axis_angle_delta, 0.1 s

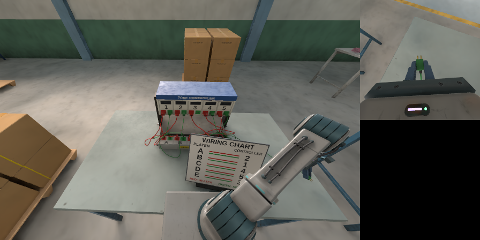R 279 -571 62, -52 -26 -82, -46 89 1, 19. Base. Camera 5 150 768, 71 1 -70, 1 -100 0

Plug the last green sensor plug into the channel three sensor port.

position: 2.1 2.6 1.4; rotation: 0.45 -0.06 0.89 7.8; gripper: 0.0
base: 0.0 0.0 0.0
